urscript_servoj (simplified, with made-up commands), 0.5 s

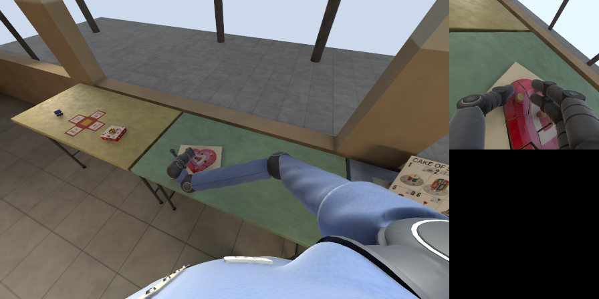R joints 48 12 -98 90 57 -80 110, 811 122 65, 82 -9 -56, 15 -92 36, 31, tips 0 -31 177, 15 23 178, -15 23 178. Torso joints 850. Base. Head -10 50. Camera 133 -16 881, 63 -11 -77, -17 -99 0
servoj([0.8382, 0.2164, -1.7097, 1.5777, 0.9893, -1.3898, 1.9157])
rq_move(203)
set_thumb([0.000, -0.031, 0.177])
set_index([0.015, 0.023, 0.178])
set_middle([-0.015, 0.023, 0.178])
set_torso([0.850])
set_base([0.000, 0.000, 0.0000])
set_head([-0.1699, 0.8702])

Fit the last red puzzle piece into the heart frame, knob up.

servoj([0.7855, 0.1942, -1.6422, 1.5716, 1.1466, -1.3586, 1.6962])
rq_move(214)
set_thumb([0.000, -0.024, 0.176])
set_base([0.000, 0.000, -0.0004])
